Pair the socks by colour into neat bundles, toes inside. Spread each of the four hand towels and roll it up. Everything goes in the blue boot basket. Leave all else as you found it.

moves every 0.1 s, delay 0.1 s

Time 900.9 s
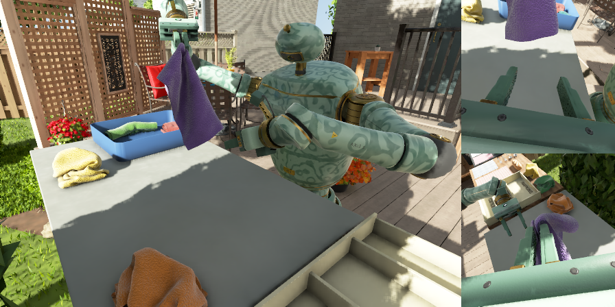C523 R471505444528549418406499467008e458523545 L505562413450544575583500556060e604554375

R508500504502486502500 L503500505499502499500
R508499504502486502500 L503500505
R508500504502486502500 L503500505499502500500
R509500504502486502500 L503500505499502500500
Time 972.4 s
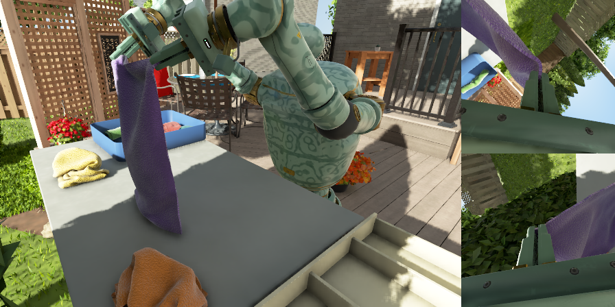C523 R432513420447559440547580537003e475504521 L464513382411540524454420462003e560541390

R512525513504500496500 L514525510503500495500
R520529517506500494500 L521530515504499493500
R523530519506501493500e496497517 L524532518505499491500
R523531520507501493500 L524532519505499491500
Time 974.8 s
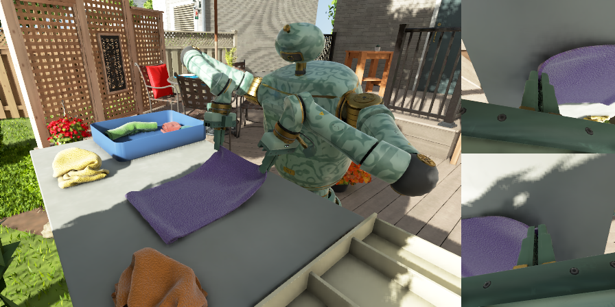C523 R494592471495599486574513566003e461517539 L527592429469593521421487441003e599566376

R517517514505499495500 L518518513496500489500
R517517513504499495500 L518517512496500490500
R517517513504499495500 L517517513497500490500
R516516513504499496500 L516515512497500490500
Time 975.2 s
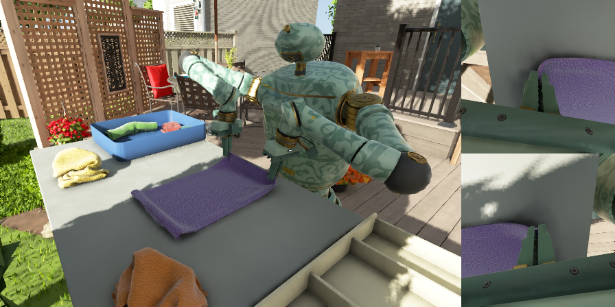C523 R501600477502600493574504567003e460522537 L535601435484597516419496441003e594565377

R510509508502499497500 L510509507498500493500
hold
hold
hold
hold
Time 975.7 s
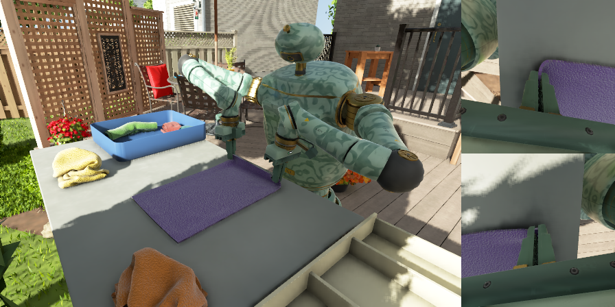C523 R503602479505600494573500568003e459524536 L537603437490599514419500441003e592564377

hold
R500500500 L500500500
L500501500
hold
L500500501
hold
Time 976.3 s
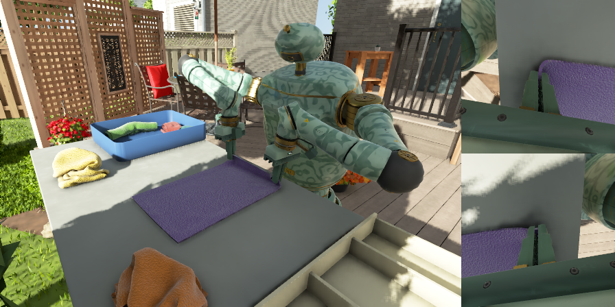C523 R503602479505600494573501568003e459524536 L537603437490598514419500441003e592565377

hold
hold
R499496500505500498500 L500496499500499494500
R498493499509499496500 L499492498499498489500
R498491498509499496500 L499490498498497487500
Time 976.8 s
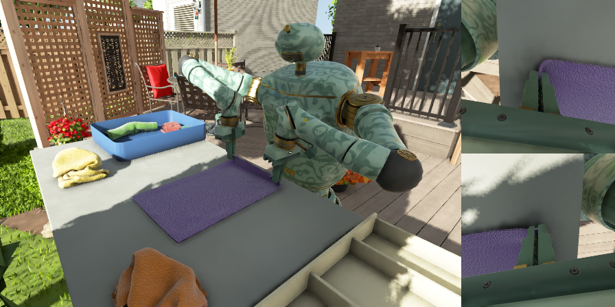C523 R503601479507600499573496568003e459523534 L537602436495599513420504440003e588561377

R498491498509499495500 L499490498499497487500
R494492495509499493500 L495491495503498488500
R489495491509500491500 L489494492507500488500
R487500490509500489500 L486499489509501489500
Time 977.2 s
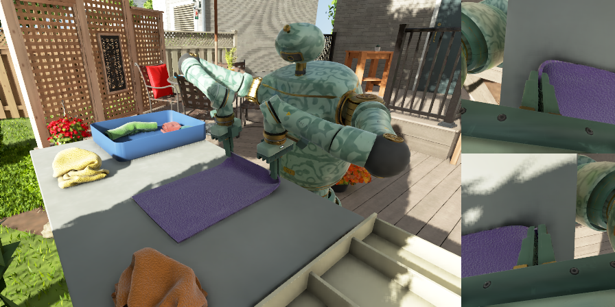C523 R501598477516598513571480568003e460524531 L535598434514598515424520438003e581555379

R486503490509500489500 L486503489509500489500e490507504
R487506490509500489500 L488505490508500490500
R489508491508500490500 L489507491508500490500
R491508493507500491500 L490507492508500491500
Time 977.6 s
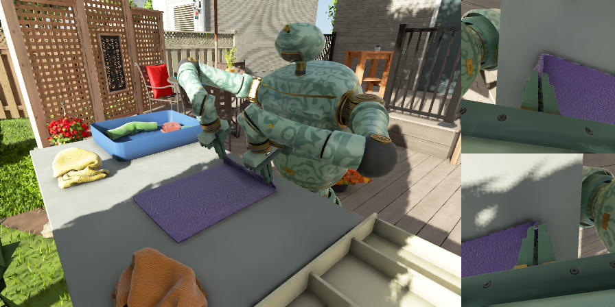C523 R495600472532591526565459563003e460529524 L529600430530591528429541443003e577557381

R492505494506500493510 L492506494506501493510
R495502496503500497506 L495502496502501497506
R497500498500500500508 L497499497500500500503
R497499498499500502500 L498498498499500502500
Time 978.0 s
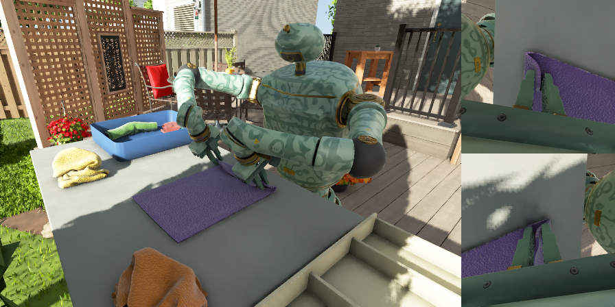C523 R492601469540586532561449560008e461532520 L525602427538586534432551447008e573558382

R497499498498500502513 L498499498498500502513
R498498498498500502500 L498499498498499502500
R497496498498500503510 L497497498497499503510
R495490496494500508500 L495490496494500507500
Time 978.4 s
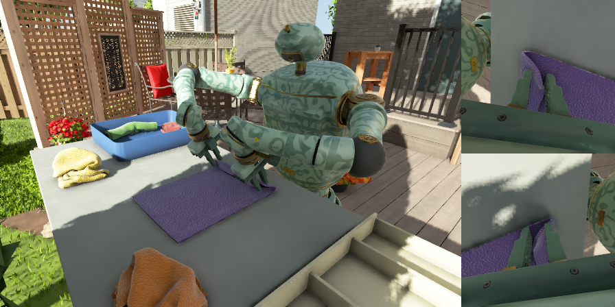C523 R490601469537588530563452561031e461531520 L524602426535588532431548445031e574557382

R493484495490500512504 L494484495491500512504
R499486499489500514500 L499487499489499514500
R505493504489500515503 L505493504488499514503
R508497506489500514500 L508497507488500514500
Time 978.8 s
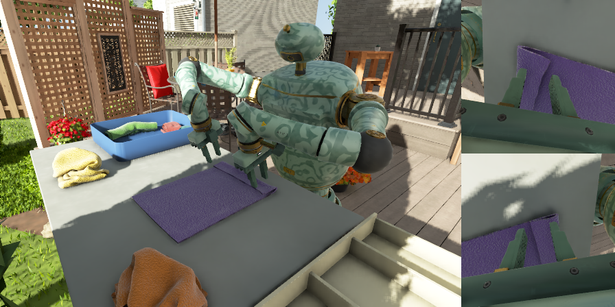C523 R489596467520596517570474567038e461523527 L523597425519596519425527439038e578554380

R508497506489500514504e502486514 L509498507489500514504
R508496506489500514500e504485511 L508497507489499514500
R509496506488500514503e504484512 L508496506489499514503
R509495507488500514500 L508496507489499514500
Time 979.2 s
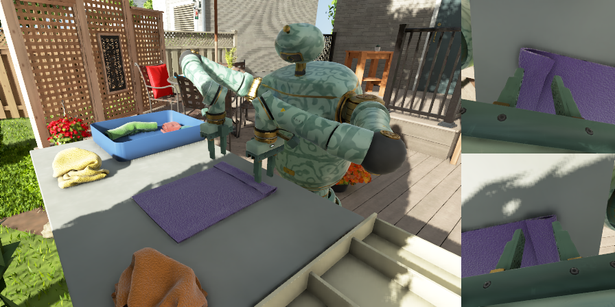C523 R492595470498600500573501569045e463517532 L526596428497600502423498436045e582553378

R508495507490500513500 L508497507489499512500e502498499
R505497504494500507500 L506498504493500507500
R501499501498500502500
R500500500
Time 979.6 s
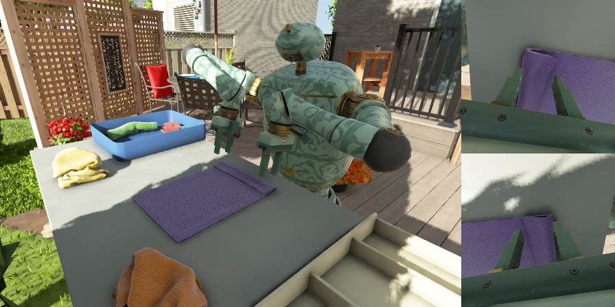C523 R495594472484598487571521567045e464513534 L529595430482598489425479437045e583552378

hold
R502500500 L500500501
R505505495502500497500 L500505502502500498500
R509511491504500495503 L501511503505500495503
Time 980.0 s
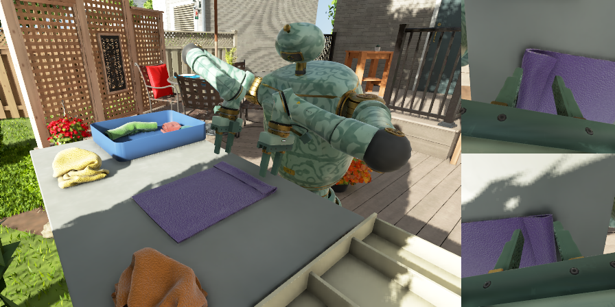C523 R495594472484598488571520568045e464514532 L529595430482598490425480437045e583553378

R511514489505500494500 L501514503506500494500
R511513489504500494500 L501514503505500495500
R507512494502500496500 L500513502
R502513499501500499500 L500512501
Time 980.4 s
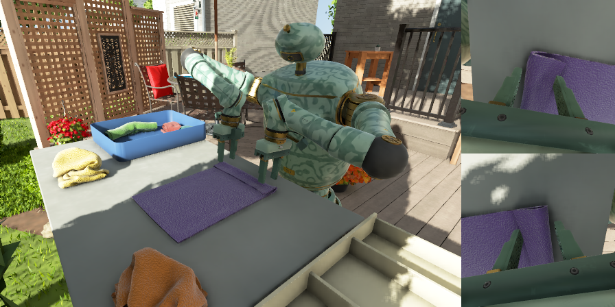C523 R500600467493600494572509569048e464519524 L529601431490599497424490436048e583558379

R500513501 L501512501500500500500
R500512500500500500493 L501512500500500500493
R500507499499499501500 L499507499499500501500
R499502499498500503488 L498502499498500502493
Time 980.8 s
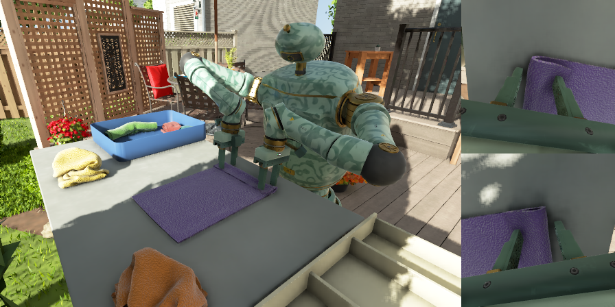C523 R500606467493600495572509569041e463522522 L529606431490599497424491436041e583562379

R498500499497500503500 L498500498498500503500
R497500498497500503492 L498501498498500503493
R497500498498500503500 L497501498498500503500
R498500499498500502495 L498500499498500502494
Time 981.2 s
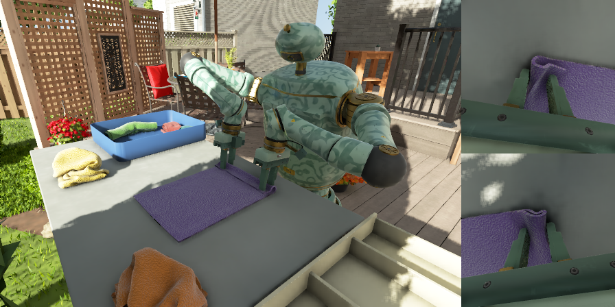C523 R499606466488599491572515568026e464521522 L528607430486599494424485437027e584563379

R498500499498500502500 L498500498498500502500
R498500499499500502494 L498500499498500502495
R498500498 L498500498
R498500498499500501494 L498500498499500501493
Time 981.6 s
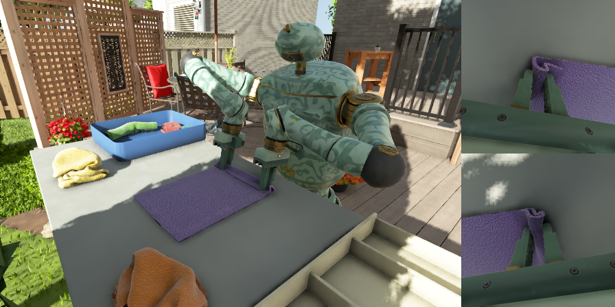C523 R498606466486598489571518568016e464521522 L527606430483598491425481437017e583562379

R498500499499500502500 L498500498499500502500
R498499499499500502500
L500500499499500501500
hold
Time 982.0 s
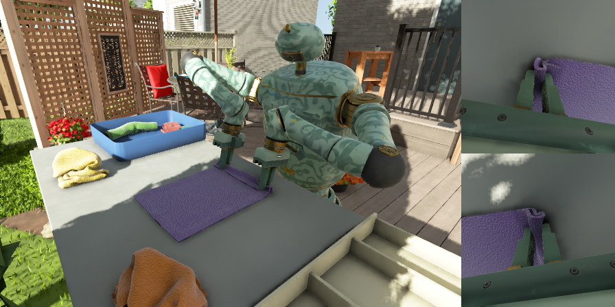C523 R497606465484598487571521568013e464520522 L526606429481598490425479437013e584563379

R500500500500500500508 L500500500500500500496
R500500500500500500492 L500500500500500500492
L500501500500500500497
R500500500500500500497 L500502500
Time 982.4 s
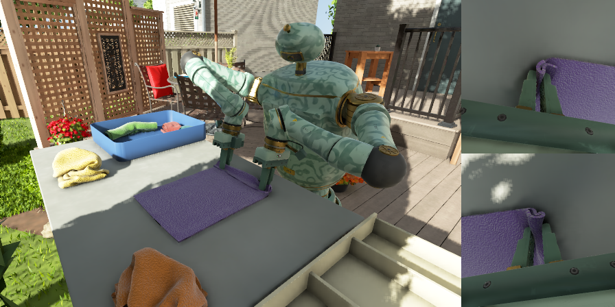C523 R497606465484598487571521568011e464520522 L526606429480597489425478437007e584563379

hold
R500500500500500500494
R499499500500500500494 L500501500
R499499500500500500495 L499501500
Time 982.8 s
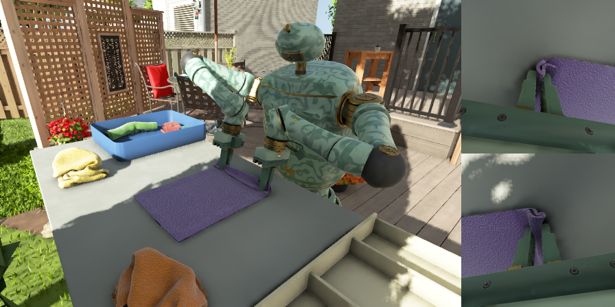C523 R497606465484598487571521568011e464520522 L526606429480598490425478437009e584562379

hold
hold
hold
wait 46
R500497500502500497500e500498501 L500499500503500496500
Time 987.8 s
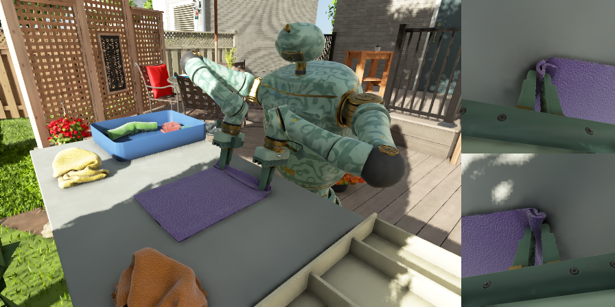C523 R497605465484598487571521568011e464520522 L526606429481598490425478437009e583562379

R500495500505500493500e499499503 L500496500505500493500e497498500
R500494500506500492500 L500495500506500492500
R500494500506500492500 L500495500507500491500
R501495500507500491500 L501494500507500491500
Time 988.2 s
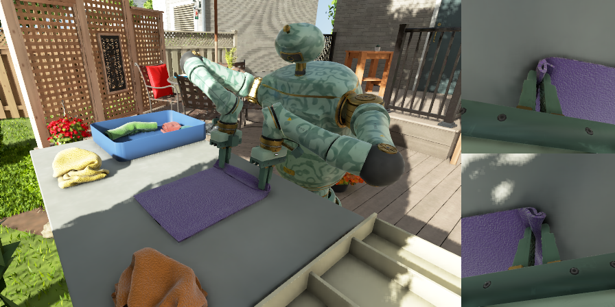C523 R496603464494600495572507569011e463521523 L526604428492600498424493436007e582561379

R501497501507500491500 L501495501507501491500
R500497501508500491500 L500497501508501490500
R500496500508500490500 L500496500508501490500
R500497500508500490500 L500495500508500490500
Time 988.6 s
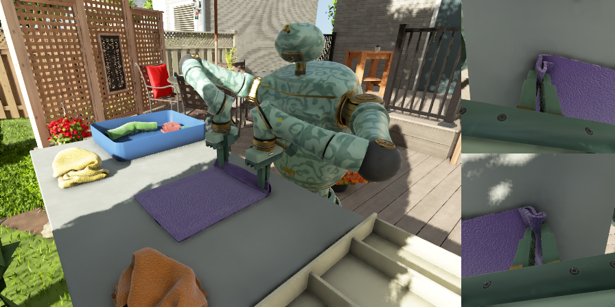C523 R496601464509599507572488569010e463523523 L526602429507599510423512437007e580558379

R500498501508500490500 L500496500508500490500
R500498501508500490500 L500496500508500490500
R500498500507500490500 L500496500508500491500
R500499499507500491500 L499497499507501491500
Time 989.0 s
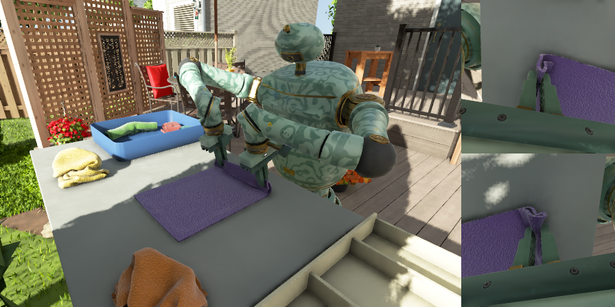C523 R496600464524595519569470566010e462527520 L526601428522595522426531440007e577557380

R499500499507500492500 L498499499507501491500
R498500499507500492500 L498500499507500491500
R498500499507500492500 L498500498507500492500
R496500497506500493500 L495501496505500494500
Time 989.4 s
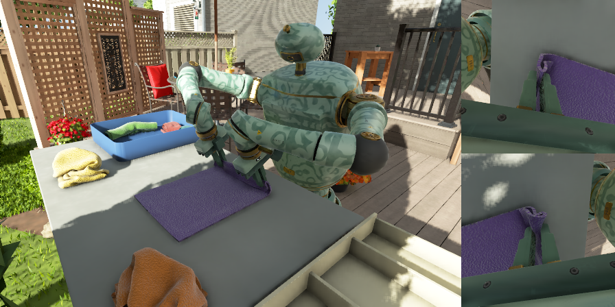C523 R495600464536589529564454562010e463530516 L525601428535588532431547445007e573556382

R494501495504500495500 L493502494504500496500
R494502496502500497500 L494503495502500497500
R495502497501500499500 L495503496
R496502497 L496502496500500499500
